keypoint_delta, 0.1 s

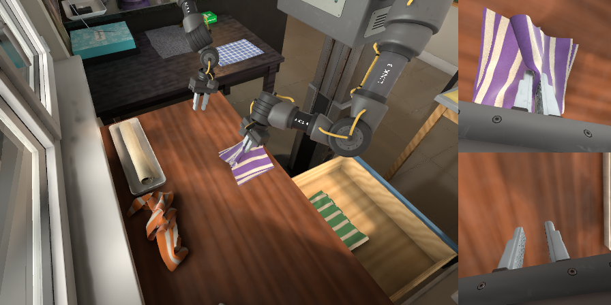R -133 694 854, -26 92 -30, -81 -38 -44, 29. L 57 727 647, -29 96 -1, -51 -15 84, 8. Camera 1606, -1 76 65, 100 1 0

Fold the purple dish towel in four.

R500500500504502502497499498 L509480488497498507492499515
